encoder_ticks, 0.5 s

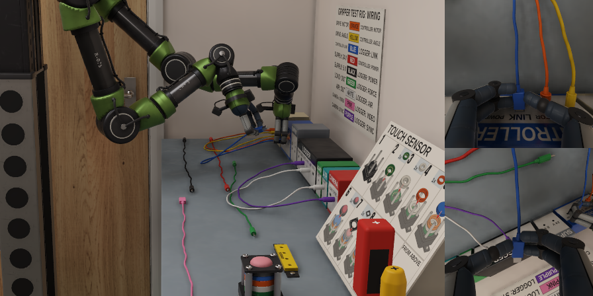R joints -19 9 115 -35 -111 -63, 569 -111 132, 53 19 -83, 16 94 31, 9, tips 0 -16 128, 12 10 130, -12 12 131. L joints -15 42 52 -39 -101 -87, 674 127 44, -6 -1 -100, 10 99 -2, 9, tips 0 14 128, 12 -11 130, -12 -13 131. Torso joints 660. Base. Camera 301 -1925 527, 9 97 -23, 100 -9 1
1827,2155,3353,1652,785,1335,9,0,-16,128,12,10,130,-12,12,131,1877,2520,2638,1610,899,1055,9,0,14,128,12,-11,130,-12,-13,131,660,0,0,2048

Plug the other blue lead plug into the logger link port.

1828,2158,3349,1653,786,1335,0,0,-8,125,12,4,127,-12,4,128,1880,2549,2588,1609,922,1069,0,0,4,122,12,-3,125,-12,-3,126,660,0,0,2048
